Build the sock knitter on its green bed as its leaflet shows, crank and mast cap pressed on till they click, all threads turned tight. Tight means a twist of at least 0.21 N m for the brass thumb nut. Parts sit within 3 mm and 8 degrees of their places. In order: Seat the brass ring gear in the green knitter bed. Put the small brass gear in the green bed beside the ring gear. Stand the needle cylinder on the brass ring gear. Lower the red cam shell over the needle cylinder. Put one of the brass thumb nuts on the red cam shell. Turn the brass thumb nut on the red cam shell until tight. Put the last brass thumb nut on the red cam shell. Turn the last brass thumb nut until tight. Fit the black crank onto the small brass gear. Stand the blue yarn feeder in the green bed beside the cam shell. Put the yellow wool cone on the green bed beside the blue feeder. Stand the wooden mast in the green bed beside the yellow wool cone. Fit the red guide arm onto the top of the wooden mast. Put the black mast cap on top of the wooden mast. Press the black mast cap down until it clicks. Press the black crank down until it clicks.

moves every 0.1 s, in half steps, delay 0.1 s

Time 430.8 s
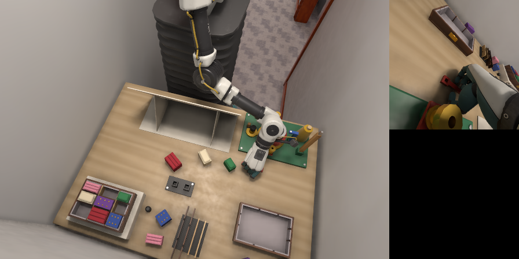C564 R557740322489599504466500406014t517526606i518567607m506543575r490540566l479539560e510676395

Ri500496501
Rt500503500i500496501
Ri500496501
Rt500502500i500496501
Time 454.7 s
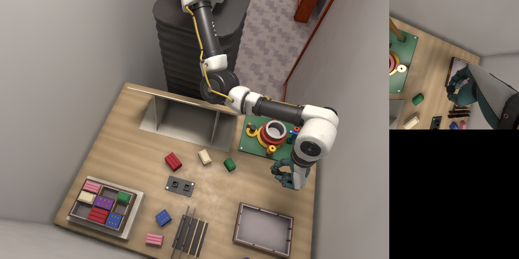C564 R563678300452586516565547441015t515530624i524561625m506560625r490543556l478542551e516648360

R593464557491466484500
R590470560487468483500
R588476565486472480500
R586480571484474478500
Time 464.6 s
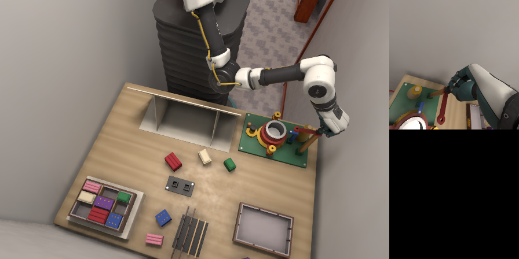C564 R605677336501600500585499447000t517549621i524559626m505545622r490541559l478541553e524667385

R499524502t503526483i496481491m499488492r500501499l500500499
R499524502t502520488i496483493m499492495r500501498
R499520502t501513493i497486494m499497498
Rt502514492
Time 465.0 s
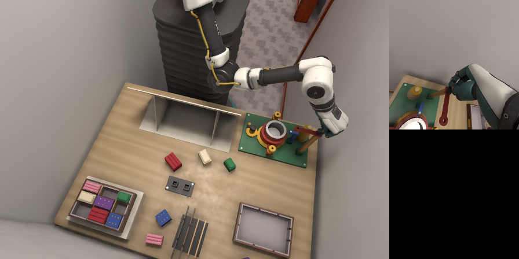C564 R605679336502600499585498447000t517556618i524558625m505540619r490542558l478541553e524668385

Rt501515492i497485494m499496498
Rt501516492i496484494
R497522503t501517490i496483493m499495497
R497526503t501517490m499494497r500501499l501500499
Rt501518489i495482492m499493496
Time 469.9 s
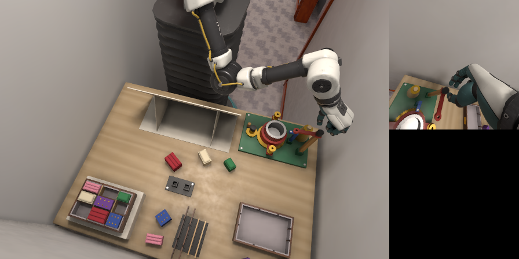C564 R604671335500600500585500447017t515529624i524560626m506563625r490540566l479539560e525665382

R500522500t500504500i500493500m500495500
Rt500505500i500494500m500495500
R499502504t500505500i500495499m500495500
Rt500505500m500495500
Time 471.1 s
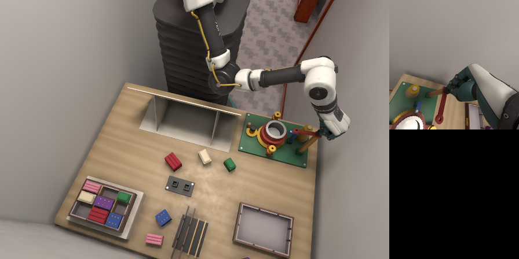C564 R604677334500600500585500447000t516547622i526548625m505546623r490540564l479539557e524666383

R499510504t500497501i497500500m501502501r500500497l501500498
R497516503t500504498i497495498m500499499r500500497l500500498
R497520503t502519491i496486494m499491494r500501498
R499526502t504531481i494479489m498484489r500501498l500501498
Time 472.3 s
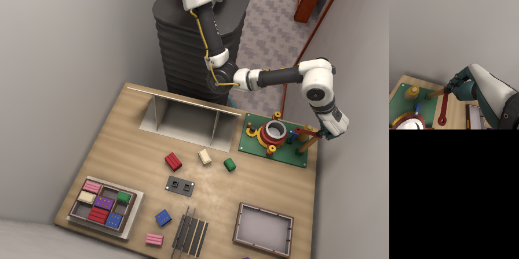C564 R605678334503600499585497447000t517552620i526552626m506546623r490541559l479541553e523667383

Rt500510495i495487495m499494497
Rt501510494m499493496
Rt501510495i494487494
R497524503t501511495i494487494m500493496
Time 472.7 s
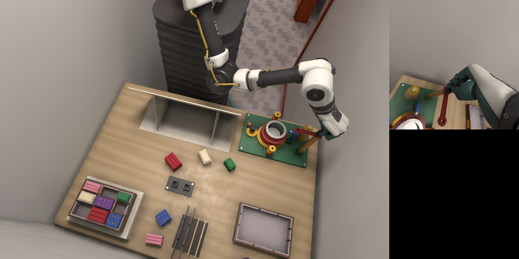C564 R605678334502600499585498447000t516554619i526551626m505546623r490541559l479541554e523667383

R497512503t502512494i494486494m500494497r500500499
R497502503
R497490503t502513492r500501499l500500499
R495480503i497485493m500499500
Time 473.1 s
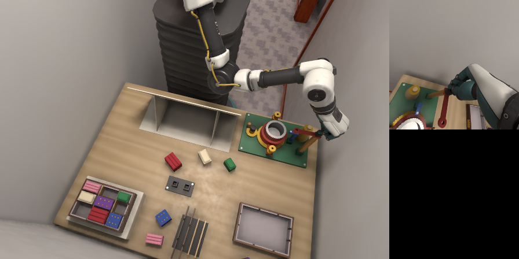C564 R605678334501600500585499448000t515553620i522551626m505539619r490541559l479540554e523667383

R493472502t504517491i497482492m500498500
R495472503t504518490i497483492m500498499
R497482503t504518490r500500499l500501500
Rt505519489i496484492m500497498l500501499
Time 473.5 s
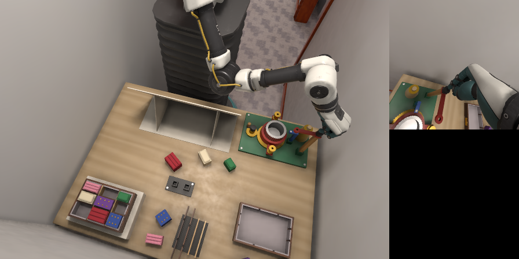C564 R604674334500600500585500447000t514554619i522550625m505539619r490542558l478541553e524666382

Rt505520488
R501496504i496483492m500496498
R498498499t505520487i495484492m500495497r500501499
R494498487t503515490i496487494m499498498r500501498l500501498
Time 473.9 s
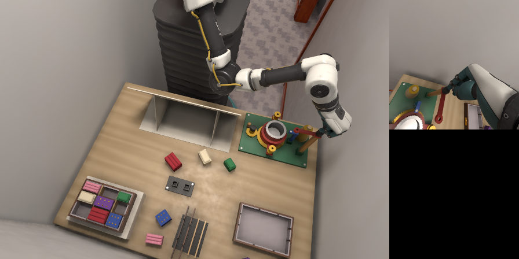C564 R604674334500600500585500447000t515555619i524548625m505539619r490542557l478541552e524665382

R489502475t502508494i498491496m500502500r500501498
R487506468t501500498i501494498m500506503r499501498l500501498
R490512473t501494501i504499500m500510506r499501498l500501498
R492522485t499490503i501502501m499511507r500500499l501500500
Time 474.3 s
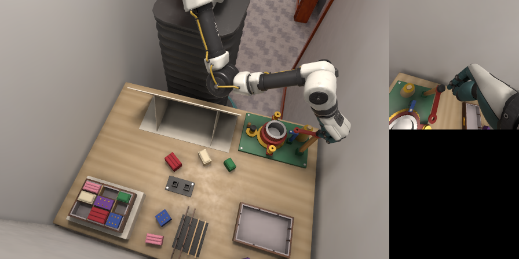C564 R602675329500600500585500447000t515553618i525548625m505540618r490543555l478543550e522664379

R496528499t498491503r500499502l501499502
R499524508i500501500r500498504l501498504
R502514511t498491502r500499504l501498504
R504506514i501501500m498510506r500499503
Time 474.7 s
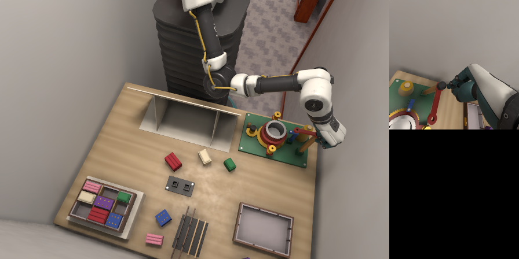C564 R602681328500600500585500447000t515552618i526549625m505540618r490542557l478541552e519665379

R502500513t497492502
R502496513t497492502l500500501
R502496511i502503501m498511507r500500501
R501496509
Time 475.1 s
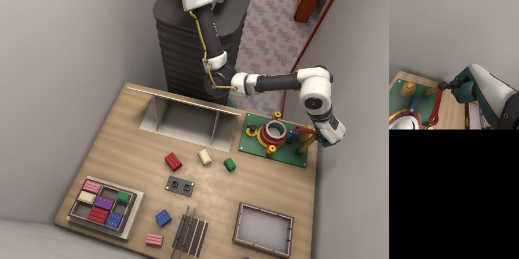C564 R603682330500600500585500447000t515551618i526548625m505539618r490542560l478540554e520666380

Rt496492502
hold
hold
R497486497i501502501m497511507
R494472492t495492502
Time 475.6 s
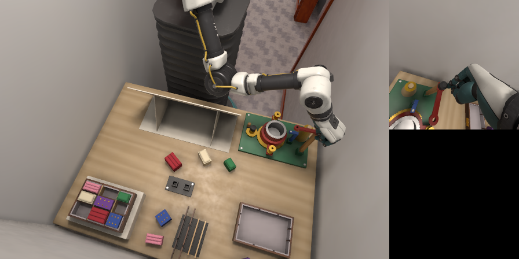C564 R603682330500600500585500447000t516550617i527550626m505540619r490542560l478540554e520666381

R494452494t495490503i502503501m497512507r500499501l501500501
R492436504t496486502i502507501m498511503r500498503l500500502
R486434523t497481502i501516503m499517501r500499505l500500503
R478440539t500489502i499510502m500510500l500500502
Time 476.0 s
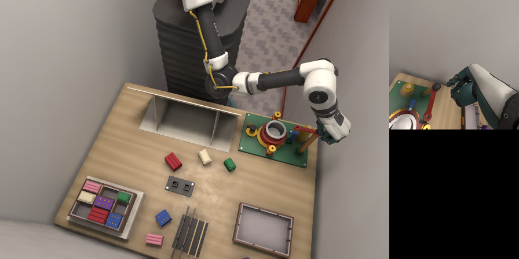C564 R601670330500600500585500447006t511535620i529557627m501557626r490540563l478540556e521663377

R473446550t501483502i499517501m502517500r500500502l500500502
R471450549t502495502i497505499m503506500r500500501
R475460542t502486501i497514498m501515499
R482468534t501487501i499515498m502514500l501499501
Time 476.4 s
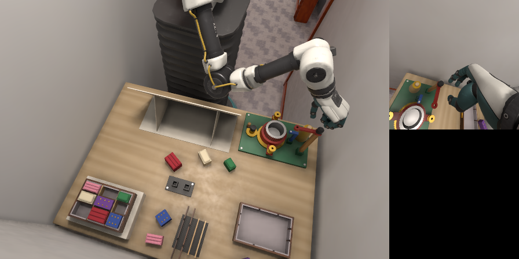C564 R596662339501600500585499447031t512523622i527569628m504570626r490540566l478540558e520664377

R491480520t501488501i499513499
Rt501494501i499506499
Rm501501500
Ri499500499l500500501
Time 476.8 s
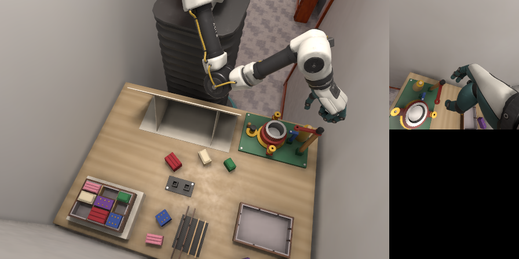C564 R594659342500600500585500447058t514510623i525583626m505583626r490540566l479539559e520664378

Rt501501501i499500499m501500500
R499496504
B502504504
B507514514
B514527525
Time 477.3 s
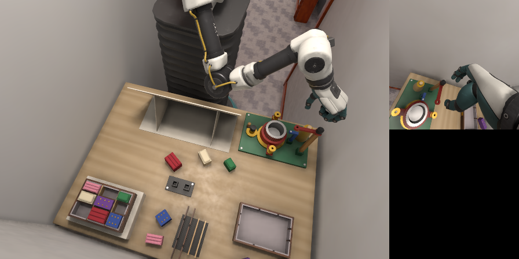C564 R597659344501600501586500449057t515511624i524583625m506583626r490540566l479539560e523664379

B517534531
B515530527
B508517515
hold
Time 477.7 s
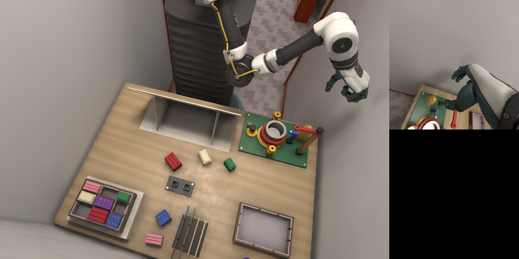C564 R618658361500600500589500455057t515511624i524583625m506583626r490540566l479539560e538664389

hold
hold
hold
hold
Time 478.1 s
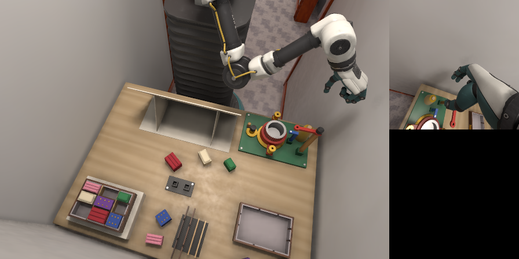C564 R614659358501600501589500455057t515511624i524583625m506583626r490540566l479539560e537664387

hold
hold
hold
hold
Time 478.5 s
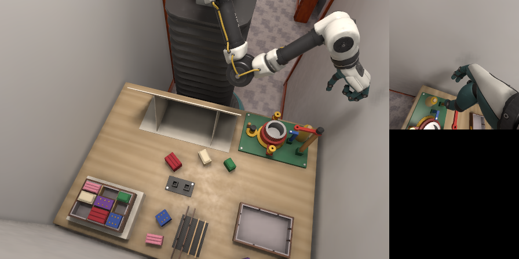C564 R616659360500600500589500455057t515511624i524583625m506583626r490540566l479539560e539664389

hold
R488508503499504502500t500501500i500499500m500499499
R475522507499510506500t501510499i499495500m500495499r500500499l500500499
R454540506499518513500t500504500i500495500m500495500r500500501l500499500
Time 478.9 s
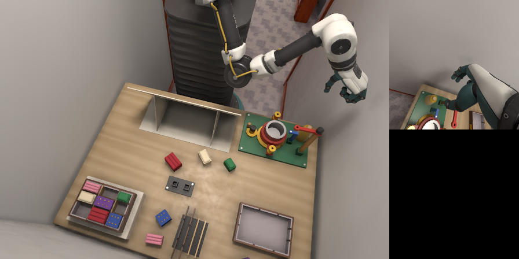C564 R614660359499600500588501453056t515512624i524583625m506582625r490540566l479539560e537664389

R437550505498524514500t500509500i500490500m500490500r500500501
R422554508498530514500t500506500i500496500m500497500r500500499l501500500
R420550509499534513500t501518497i499492499m500492498r500500497l501500497
R424544510500536511500t500503500i500495500m500495500r500501500l500501500
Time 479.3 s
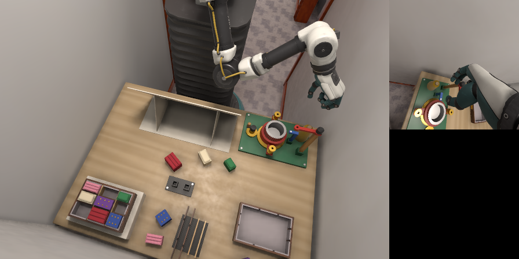C564 R601671360490600501578508438037t515522624i524574625m506575625r490540566l479539560e528669391

R429538513499538506500t499506500i500490500m500490500r500500501l500500501
R435532513498538504500t499499501i500497500m500492501
R442530512499538502500t500507500i500495500m500492500
R450526511500536500500t500502500i500496500
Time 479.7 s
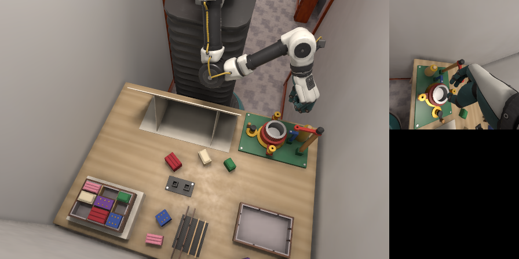C564 R586679362487599503558510419022t515529624i523566625m506564625r490540566l479539560e515673395

R452524510498536499500t500503500m500495500
R457524508497536497500t500502500i500495500m500496500
R461526505497538497500i500496500m500496500
R463528504497538497500t500503500i500495500m500495500
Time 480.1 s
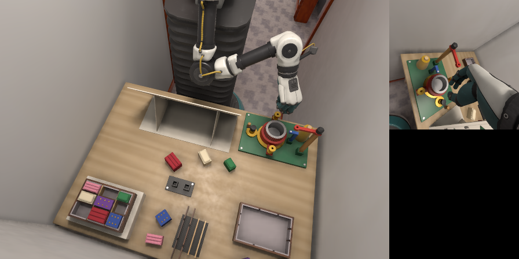C564 R576685363490599505535509407012t515532624i524561625m506558625r490540566l479539560e506675400

R465532500497538497500t500503500i500495500
R464540497497536497500t500503500i500495500m500495500
R463546495494536498500t500503500i500495500m500496500
R458556492493536501500t500503500i500495500
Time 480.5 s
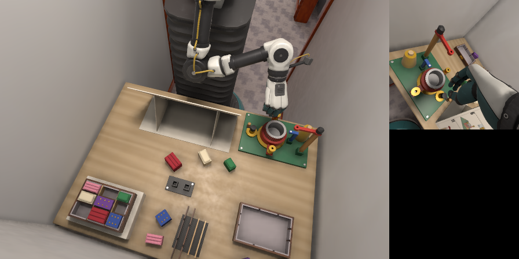C564 R569692363495600506510506401003t515536624i524555625m506553625r490540566l479539560e499676404

R456566492491534505500t500503500i500496500m500498500
R463566495493522506500t499504500
R475560498494512504500
R489550500497506503500t500504500
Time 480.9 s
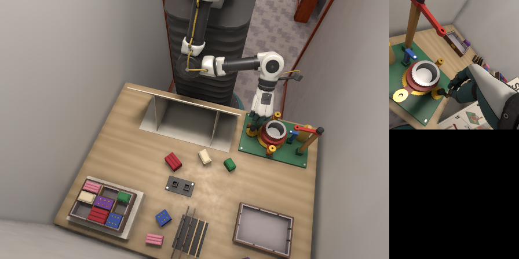C564 R560706361493600502490501401000t515539624i524551626m506551625r490540566l479539560e493677410

R497544501t501505499i499497499m500497499l500500499
R504538502t502517493i497491496m499491495r500500498l500500498
R502532501t503522490i497488495m499489494r500500497l501500497
R502518501t501513495i498493497m499494497r500500497l501501497
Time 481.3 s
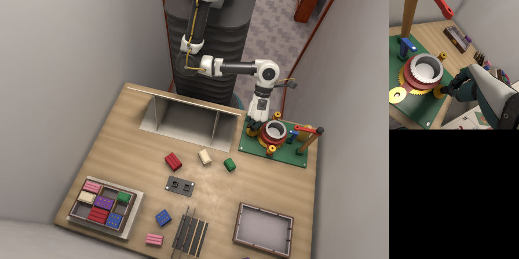C564 R559715361492600501488500401000t515543624i523550625m506549625r490540565l479539558e492678414

Rt500503499i500498499m500499499r500500497
Rt500501500m500499500r500500497l501500498
Rt500501500i500499500m500500499r500500497l500500498
Rt500501499m500499500r500501498
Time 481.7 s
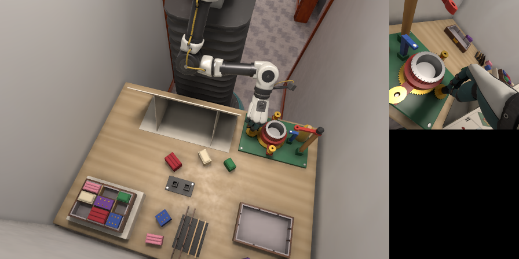C564 R559717361492600501488500401000t515542624i524550625m506549625r490540561l479540555e492678415

Rt500502499l500501499
Ri499498499
hold
R504498502t500503499i499498499m500499499l500500501
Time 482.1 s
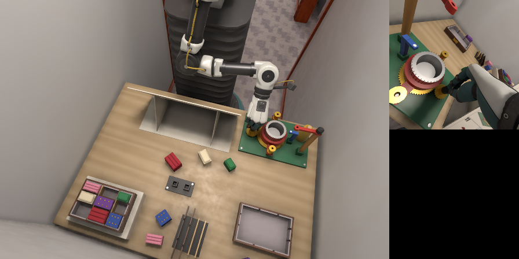C564 R559717361492600501488500401000t515541624i524550626m506549625r490541560l479540554e492678415

Rr500501501
R504498502
hold
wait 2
R502506501
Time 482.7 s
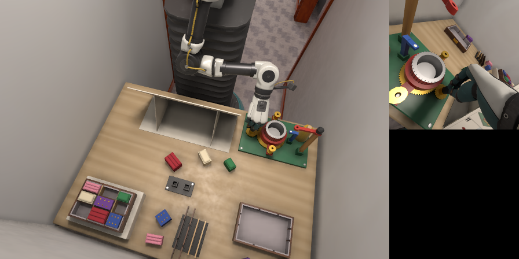C564 R560717361492600501488500401000t515541624i524550625m506549625r491542561l479540555e492678415

R500514500
R500516500
R502514501
R502514501
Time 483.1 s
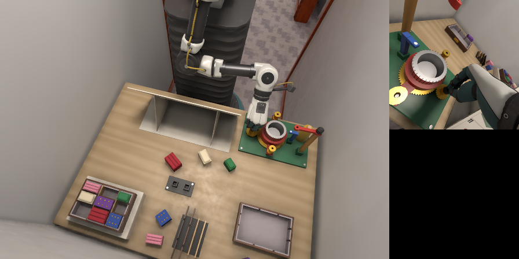C564 R560719360492600501488500401000t515541624i523550625m506549625r491542561l479540555e492678416

R501520503t501509497i499496498m500496498
R501526503t503524489i497489495m499489494
R501530503t506537479i495482491m498483489r499500498l500500499
R499532502t506538478i495482491r499500497l500501498
